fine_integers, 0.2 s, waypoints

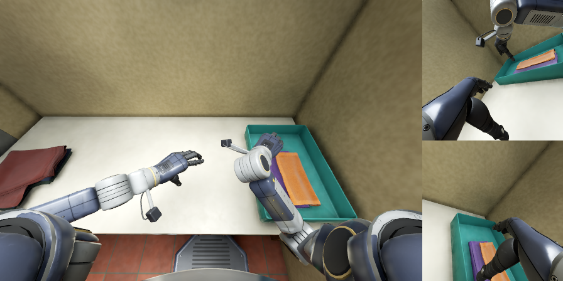R 427 -199 231, 30 -24 -92, 73 -56 38, 96, tips 15 -12 123, 21 102 125, 4 106 125, -13 107 122, -28 104 102. L 341 79 212, 29 -32 -90, -60 67 -44, 96, tips 15 13 123, 21 -105 124, 4 -106 125, -13 -107 121, -27 -101 104. Base. Head 0 52. Camera 108 1 695, 62 0 -79, 0 -100 0
42747,-19930,23098,24936,12262,2394,9600,1491,-1214,12302,2064,10160,12550,371,10590,12544,-1253,10680,12177,-2830,10437,10224,34088,7894,21248,-10395,27246,-6245,9600,1491,1252,12288,2108,-10548,12430,383,-10639,12521,-1263,-10693,12139,-2729,-10139,10381,0,0,0,15,9022

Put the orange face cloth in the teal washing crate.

43294,-18551,23173,24541,12733,2641,9600,1496,-1217,12319,2079,10584,12379,379,10553,12502,-1243,10631,12170,-2839,10447,10227,34308,9376,21200,-10853,27011,-6195,9600,1496,1274,12344,2103,-10593,12437,388,-10659,12518,-1257,-10733,12126,-2799,-10448,10185,4,-11,0,13,9022
